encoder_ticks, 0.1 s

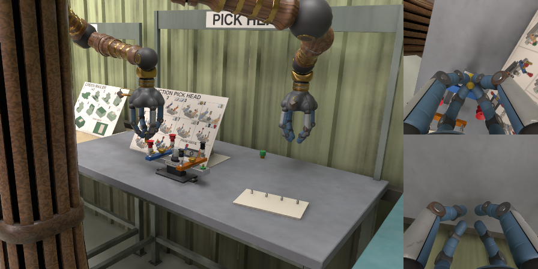R joints 48 79 -106 76 83 -72 -27, 766 -380 137, 0 0 -100, 54 84 0, 29, tips 0 -24 179, 25 0 179, 0 24 178, -25 0 179. L joints 39 72 -117 131 58 -83 -13, 412 70 135, 0 1 -100, 35 94 1, 11, tips 0 15 178, 16 0 178, 0 -15 178, -14 0 178. Torso joints 533. Base. Camera -524 -940 507, 76 60 -26, 63 -78 3
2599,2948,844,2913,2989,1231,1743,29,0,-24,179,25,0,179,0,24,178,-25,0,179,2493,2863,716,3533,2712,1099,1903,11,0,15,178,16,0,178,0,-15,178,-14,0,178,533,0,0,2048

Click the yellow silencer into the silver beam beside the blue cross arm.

2599,2949,845,2915,2989,1230,1744,29,0,-24,179,25,0,179,0,24,178,-24,0,179,2460,2850,724,3505,2711,1103,1923,0,0,2,170,-3,0,166,1,3,166,5,0,166,532,0,0,2048
